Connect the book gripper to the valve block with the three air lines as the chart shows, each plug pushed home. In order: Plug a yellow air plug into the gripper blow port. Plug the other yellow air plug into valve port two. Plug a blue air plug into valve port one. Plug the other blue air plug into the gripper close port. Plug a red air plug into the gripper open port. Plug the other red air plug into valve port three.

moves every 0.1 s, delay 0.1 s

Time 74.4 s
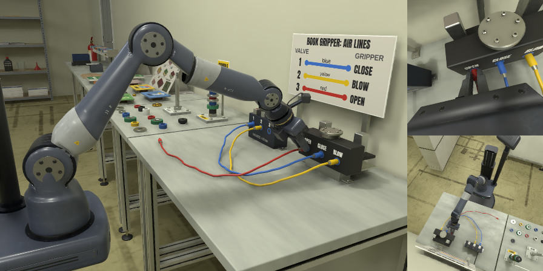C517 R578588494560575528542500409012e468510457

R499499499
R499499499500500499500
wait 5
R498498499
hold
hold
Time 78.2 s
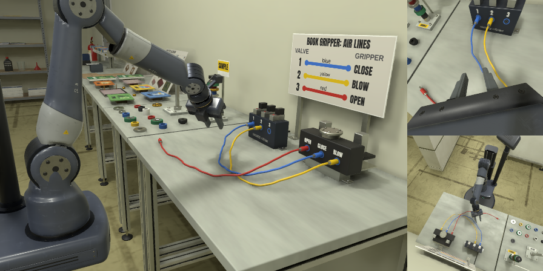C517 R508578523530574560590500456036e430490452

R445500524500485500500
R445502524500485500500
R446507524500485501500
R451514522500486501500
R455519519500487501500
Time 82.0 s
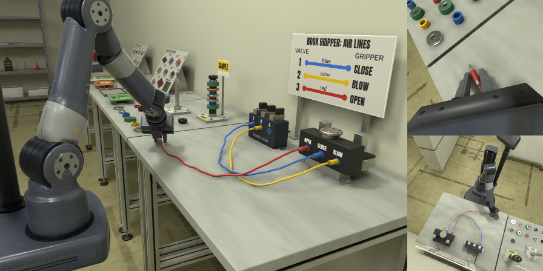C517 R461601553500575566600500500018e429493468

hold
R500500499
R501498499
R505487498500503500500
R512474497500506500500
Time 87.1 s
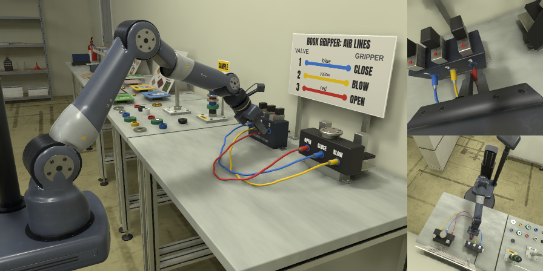C517 R555588538560575528542500409013e457509476

R504499501
R505499502
R506499502
R506499502
R506499502
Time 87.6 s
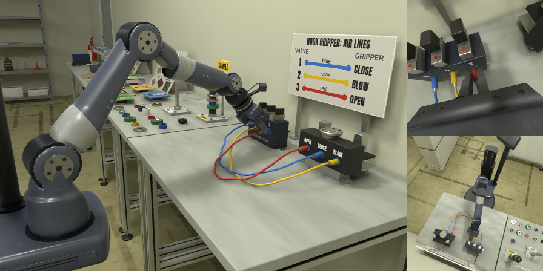C517 R556588539560575528542500409013e458510476

R506499503
R507499503
R507499503
R507499503
R506499502
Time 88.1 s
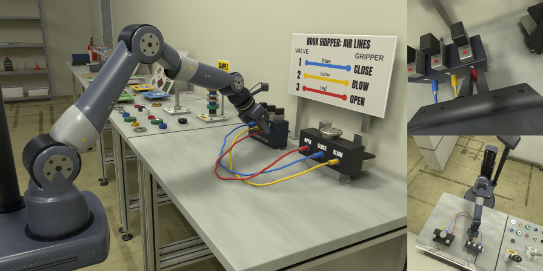C517 R558588540560576527542500409013e460511477

hold
hold
R503499501
R500499500
R499499499
R498499498
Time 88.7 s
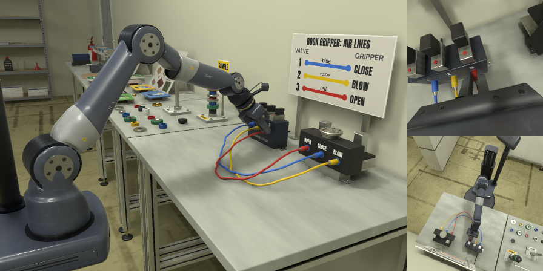C517 R558588540560575528542500409013e459511477

hold
hold
R498499498500500500511
hold
hold
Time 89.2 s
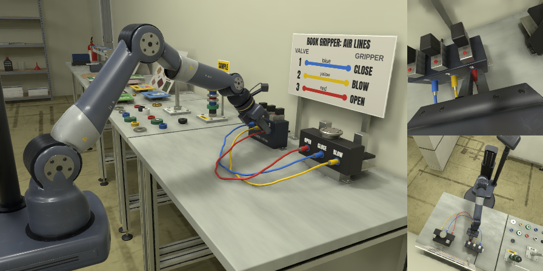C517 R558588539560575528542500409017e459511477

R499499499
R499497499500500500508
R495489497
R489479494501500500513
R481471490
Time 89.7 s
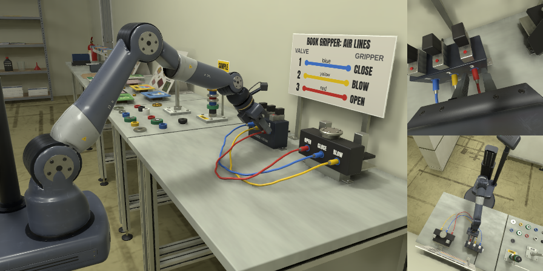C517 R556585539560575528542500409036e456508475

R475468488500500500518
R470470485
R466472483500500500516
R465475483
R467477484500500500510
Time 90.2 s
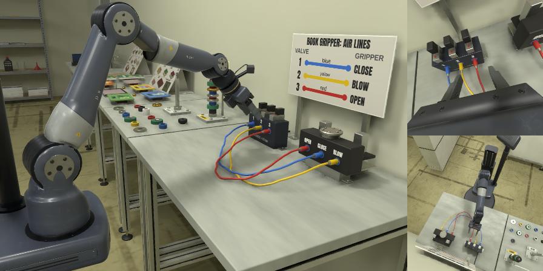C517 R541570532561574529542500409070e440495465

R473481486
R478484489499500501503
R485489493
R490493495
R495496497
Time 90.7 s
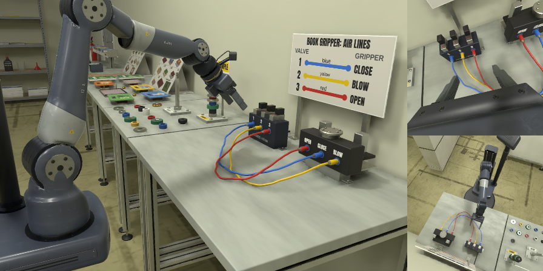C517 R529561526560575528542500409080e431491458

R498499498
hold
hold
hold
hold
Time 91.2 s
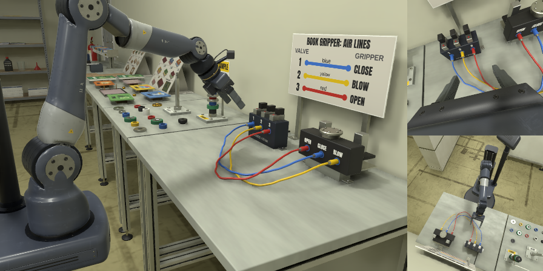C517 R528561526560575528542500409080e430491458

hold
hold
hold
hold
hold
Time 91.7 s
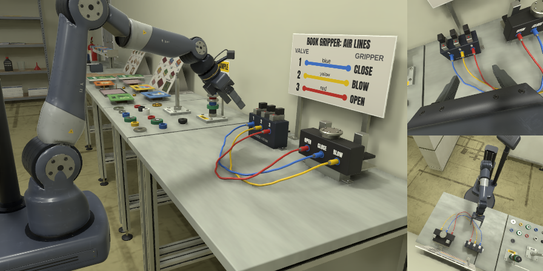C517 R528561526560575528542500409080e430491458

done
